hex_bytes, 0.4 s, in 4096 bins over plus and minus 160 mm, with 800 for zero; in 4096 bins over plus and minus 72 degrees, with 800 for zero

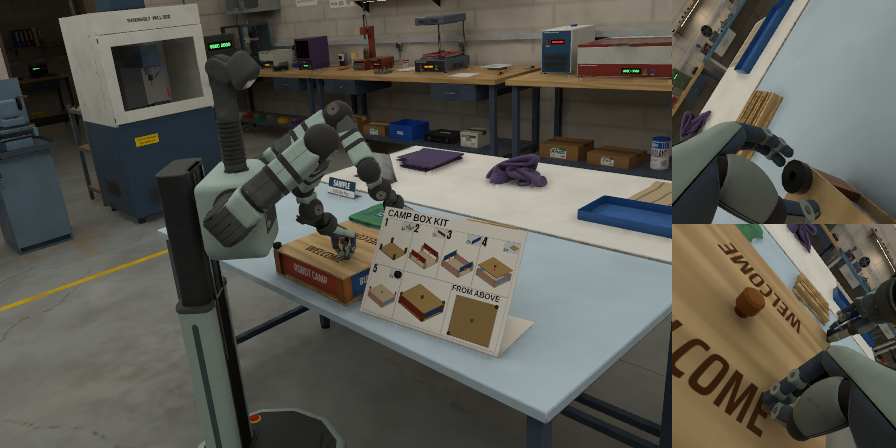R -46 708 1663, 1 100 0, 86 -1 51, 0, tips 9 35 101, 19 39 104, 4 43 105, -9 35 51. L 169 701 1736, 0 100 0, -90 0 -43, 46, tips 13 -10 104, 20 -68 105, 6 -69 105, -8 -34 55. Base. Camera 1613, -3 34 94, 99 10 0

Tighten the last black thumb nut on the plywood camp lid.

800800800800800800FF78008008008008008008008008008008008008117FC81980080080076F7FF7DB80080082280080081B801800800800800800800
